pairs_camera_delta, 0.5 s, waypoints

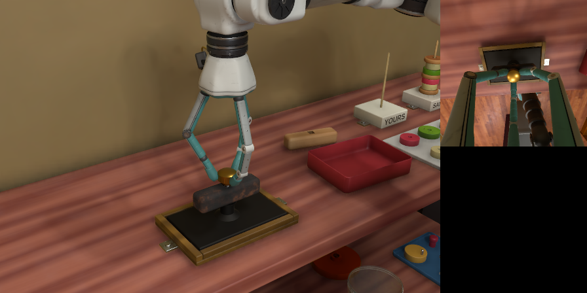R 12 45 862, 1 90 44, 100 0 -2, 26, tips 0 -20 199, 17 11 199, -16 9 199. Camera 526, 0 -89 -45

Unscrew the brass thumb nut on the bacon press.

position x=+0 y=-1 z=+0 rotation rx=+0.1 ry=-0.1 rz=+0.3 grip=-15 thumb thumb_x=-1 thumb_y=+10 thumb_z=-3 index index_x=-12 index_y=-8 index_z=-4 middle middle_x=+13 middle_y=-6 middle_z=-5
